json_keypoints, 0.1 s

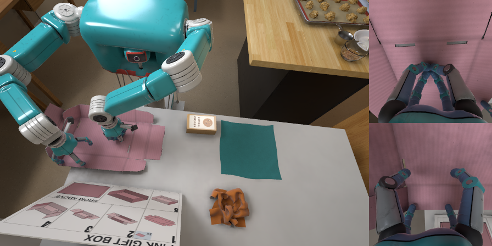R 553 -153 792, 0 0 -100, 68 74 0, 101, tips 0 -57 123, 57 0 123, 0 57 123, -58 0 123. L 456 -15 775, 1 0 -100, 71 71 1, 3, tips 0 8 123, 8 0 123, 0 -8 123, -9 0 123. Base. Camera 726 267 1488, -47 -1 -88, -13 99 5
{"right": {"points": [553.0, -153.6, 912.3, 512.0, -197.9, 792.2, 593.6, -108.8, 792.3], "thumb": [0.0, -57.0, 123.1], "index": [57.2, 0.0, 123.3], "middle": [0.0, 57.2, 123.1], "ring": [-57.6, 0.0, 122.9]}, "left": {"points": [454.7, -14.6, 895.1, 464.3, -6.5, 775.2, 447.9, -22.9, 775.0], "thumb": [0.0, 8.1, 123.0], "index": [8.1, 0.0, 123.0], "middle": [0.0, -8.4, 123.0], "ring": [-8.8, 0.0, 123.1]}, "base": [0.0, 0.0, 0.000]}

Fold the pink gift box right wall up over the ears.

{"right": {"points": [551.1, -154.7, 901.4, 509.6, -198.6, 781.5, 590.9, -109.9, 781.3], "thumb": [0.0, -56.9, 122.8], "index": [57.1, 0.0, 123.4], "middle": [0.0, 56.2, 123.0], "ring": [-55.6, 0.0, 123.9]}, "left": {"points": [454.8, -13.7, 879.1, 465.2, -2.8, 759.2, 444.8, -23.0, 759.1], "thumb": [0.0, 8.0, 122.1], "index": [11.1, 0.0, 125.0], "middle": [0.0, -13.1, 126.2], "ring": [-6.8, 0.0, 123.1]}, "base": [0.2, 0.0, 0.000]}
